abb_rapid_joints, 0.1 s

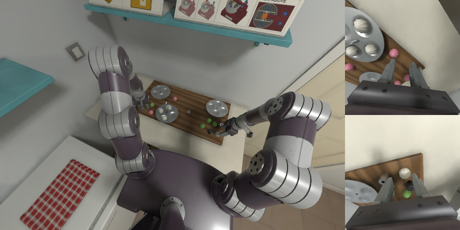R joints 11 16 46 93 35 29 -123, 411 -194 74, 6 27 -96, -98 18 -1, 50. L joints 25 25 14 113 0 20 0, 405 353 126, 12 6 -99, -42 91 0, 40. Torso joints 783. Base. Head 18 57. Camera 9 22 766, 51 16 -84, 30 -95 0
T_ROB_R: MoveAbsJ [11.0,15.9,46.5,93.4,35.3,28.6,-122.7], vmax, fine, tool0;
T_ROB_R: g_MoveTo 50.1;
T_ROB_L: MoveAbsJ [25.4,24.9,14.2,113.3,-0.4,19.8,-0.2], vmax, fine, tool0;
T_ROB_L: g_MoveTo 39.8;
Set_torso [783.4];
Set_base [0.0,0.0,0.0];
Set_head [17.6,57.3];

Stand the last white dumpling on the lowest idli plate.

T_ROB_R: MoveAbsJ [9.7,16.2,47.7,93.2,37.0,27.2,-123.4], vmax, fine, tool0;
T_ROB_R: g_MoveTo 47.2;
Set_base [0.1,0.0,0.0];
